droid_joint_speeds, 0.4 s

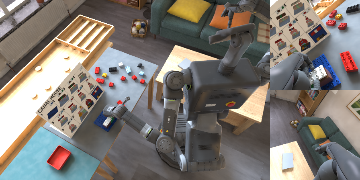R joints 100 47 -65 114 -106 101 -119, 452 -182 422, 0 0 -100, 100 0 0, 96, tips 15 -12 123, 21 106 124, 4 106 125, -13 107 122, -28 104 102. L joints -49 5 70 120 49 -60 5, 31 588 58, 5 -2 -100, -58 -82 -1, 16, tips 17 -25 107, 17 -67 108, 6 -44 64, -10 -42 58, -22 -41 52. Torso joints 313. Base. Camera -509 416 1207, 53 1 -85, -5 -100 -4

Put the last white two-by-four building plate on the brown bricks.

[0.00, 0.00, 0.00, 0.00, 0.00, 0.00, 0.00, 0.00, 0.000, 0.000, 0.000, 0.000, 0.000, 0.000, 0.000, 0.000, 0.000, 0.000, 0.000, 0.000, 0.000, 0.000, 0.000, 0.02, -0.01, -0.02, -0.03, -0.01, 0.03, -0.02, 0.99, 0.000, 0.000, 0.000, 0.000, 0.000, 0.000, 0.000, 0.000, 0.000, 0.000, 0.000, 0.000, 0.000, 0.000, 0.000, 0.000, 0.000, 0.000, 0.000]
